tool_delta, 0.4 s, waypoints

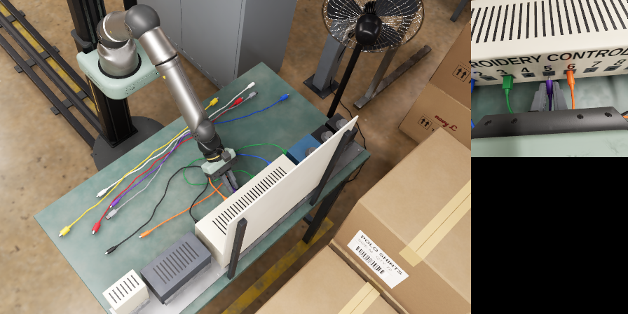R 89 1376 695, 46 73 -50, -73 0 -68, 11. Camera 2336, 6 86 51, 100 -7 0

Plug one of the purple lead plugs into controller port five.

R504500503500500500489
